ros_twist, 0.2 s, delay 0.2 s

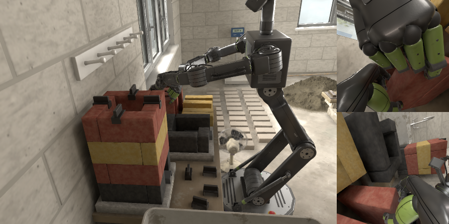R 545 -73 185, 59 10 -80, -15 99 1, 31, tips 15 16 124, 15 79 125, 6 44 72, -10 40 64, -21 39 57. L 644 -57 185, 46 7 -89, -14 99 0, 31, tips 15 -15 124, 14 -78 125, 6 -43 69, -10 -40 61, -21 -40 55. Base. Camera 318 1354 813, 15 -88 -44, -99 -14 -7

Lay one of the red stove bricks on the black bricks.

right_twist: {linear: {x: 0.006, y: 0.002, z: 0.050}, angular: {x: 0.00, y: 0.00, z: 0.00}}
right_gripper: {position: 0.016}
right_thumb: {thumb_x: 0.000, thumb_y: 0.000, thumb_z: 0.000}
right_index: {index_x: 0.000, index_y: 0.000, index_z: 0.000}
right_middle: {middle_x: 0.000, middle_y: 0.000, middle_z: -0.013}
right_ring: {ring_x: 0.000, ring_y: 0.000, ring_z: -0.013}
right_little: {little_x: -0.002, little_y: -0.001, little_z: -0.007}
left_twist: {linear: {x: 0.007, y: 0.004, z: 0.055}, angular: {x: 0.00, y: 0.00, z: 0.00}}
left_gripper: {position: 0.017}
left_thumb: {thumb_x: 0.000, thumb_y: 0.000, thumb_z: 0.000}
left_index: {index_x: 0.000, index_y: 0.000, index_z: 0.000}
left_middle: {middle_x: 0.000, middle_y: 0.000, middle_z: -0.009}
left_ring: {ring_x: 0.000, ring_y: -0.004, ring_z: -0.012}
left_little: {little_x: -0.001, little_y: -0.004, little_z: -0.006}
cmd_vel: {linear: {x: 0.000, y: 0.000}, angular: {z: 0.00}}
